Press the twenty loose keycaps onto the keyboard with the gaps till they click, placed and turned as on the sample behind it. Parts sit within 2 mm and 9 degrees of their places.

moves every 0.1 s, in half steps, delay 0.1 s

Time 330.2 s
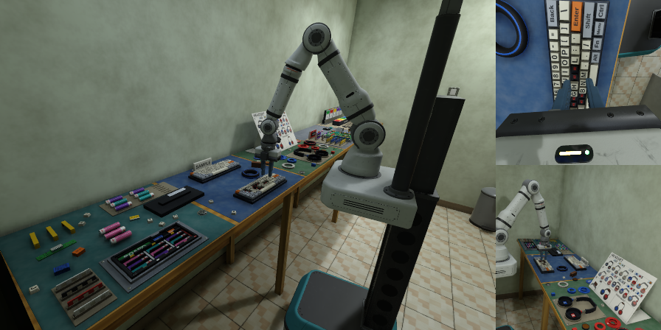C521 R526611517500600501587500451025e562468502

R433500391497476500500
R434502390497476500500
R433500388499476502500
R433500388499476502500
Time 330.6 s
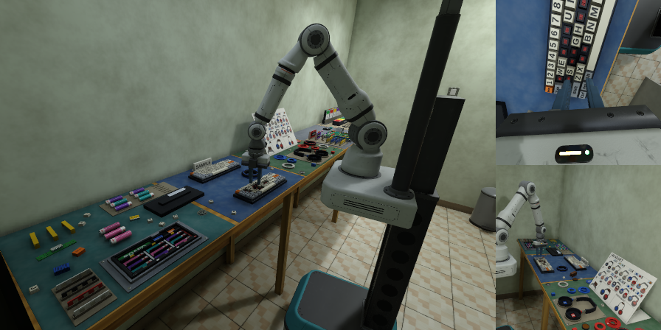C521 R510611491500600500595500470025e556471489

R434502393499476502500
R441514401500480500500
R449528416500484500500
R468538448497488500500
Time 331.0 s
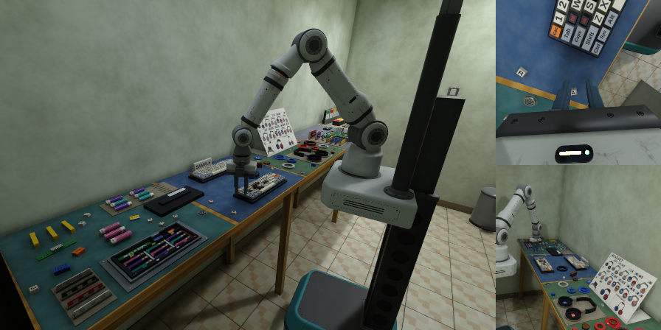C521 R496612468500600501599500486025e550478476

R486538480
R497524497
hold
hold
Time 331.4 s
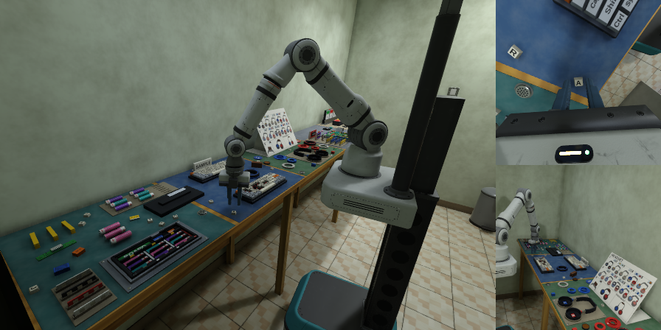C521 R491619461500600500600500491025e544484472

hold
R499518489
R497534479
R497540482
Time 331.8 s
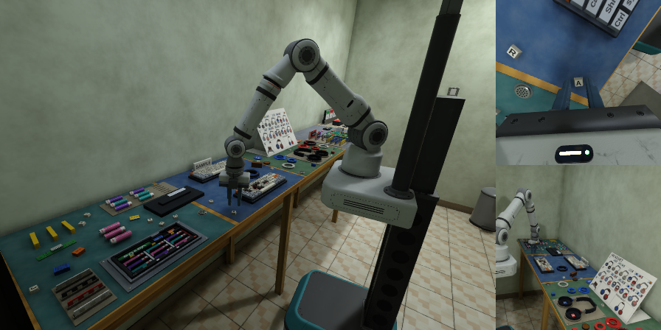C521 R491620461500600500600500491025e544485471

R498534493500502500500
R500522500
R500512500
hold
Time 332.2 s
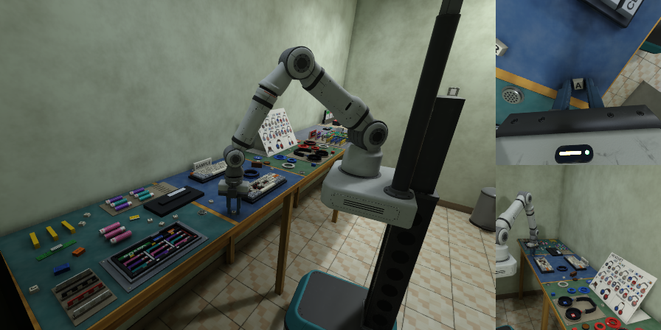C521 R491627458500600500600500490025e540490469

R500502500500500500490
hold
hold
hold
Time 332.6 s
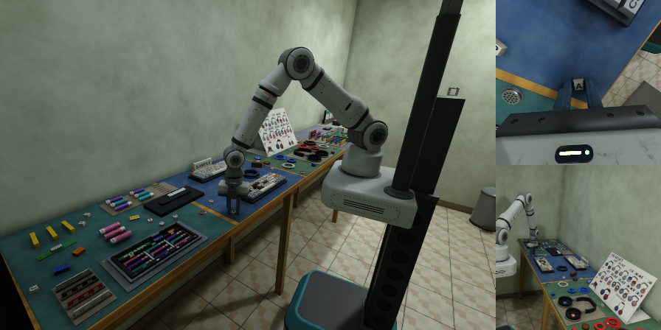C521 R491628458500600500600500490018e540491469

hold
hold
R503480500500498500491
R505456504500492500500
R508430518500474500500
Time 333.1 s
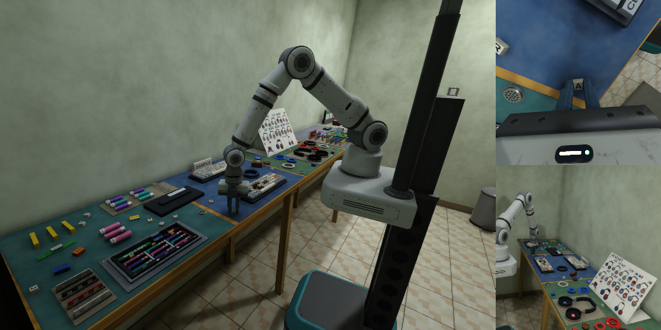C521 R491627458500600500600500491017e540490469

R517420539500456500500
R528440569500442500500
R538468594500434500500
R544490607501430498500
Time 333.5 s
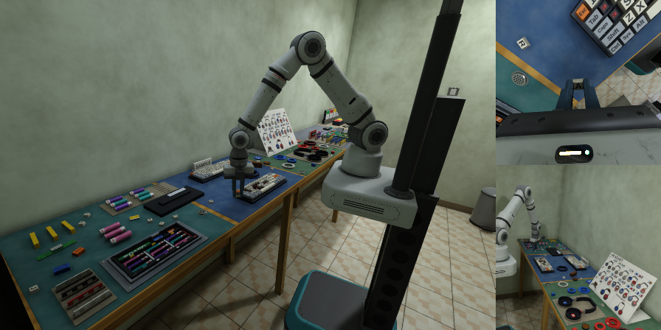C521 R496612469499600500597501525017e549479475

R544502607501430498500
R541520594500432500500
R531534574500438500500
R517540544501456498500
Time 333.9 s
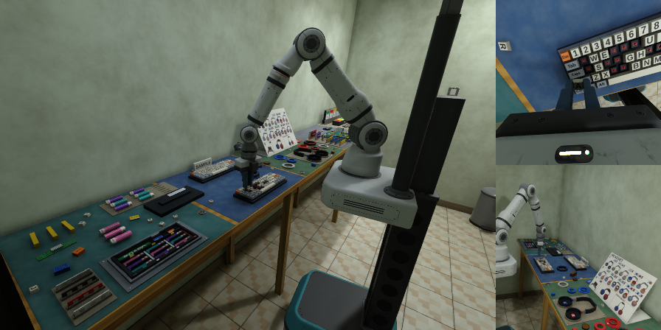C521 R504613488500600500577501564017e552475487

R507538517501476498500
R502522501
R500508500
hold
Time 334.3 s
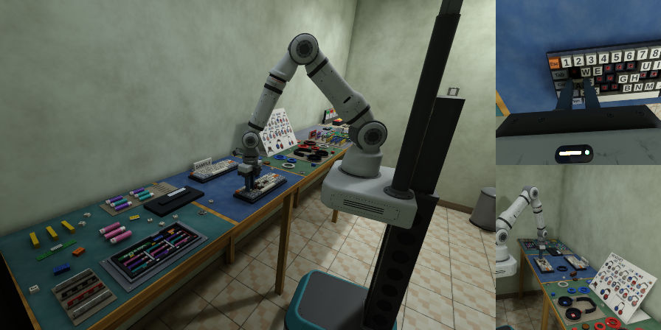C521 R506620494500600500561500579017e548478491

hold
R500500500500500500510
R500500500500500500505
hold
hold
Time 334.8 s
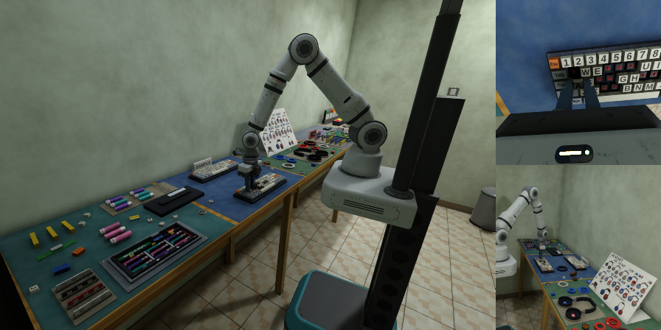C521 R506620494500600500561500579021e548478491

hold
hold
R500498500
R500496500500500500484
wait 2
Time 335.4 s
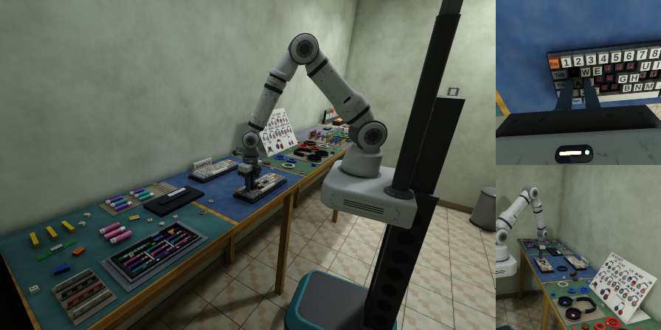C521 R506619494500600500561500579013e549478491

hold
hold
R500508500
R500514500
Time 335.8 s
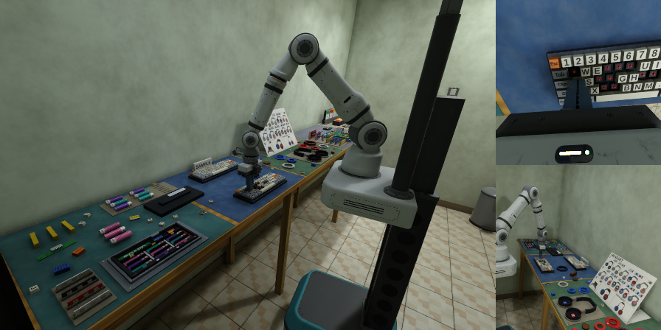C521 R506619494500600500561500579001e549478491

R500516500
R500518500
R500520500
R500522500
R500524500
hold
